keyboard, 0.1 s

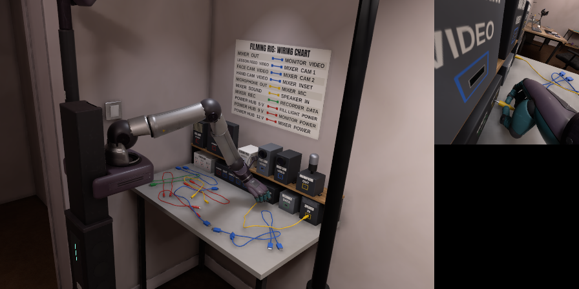R 265 836 1544, 30 91 28, 68 0 -73, 0, tips 18 37 106, 19 55 109, 7 45 63, -10 43 57, -21 38 54. Base. Camera 858, 2 34 94, 100 -5 0

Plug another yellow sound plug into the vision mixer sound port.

> d1 w1 e1
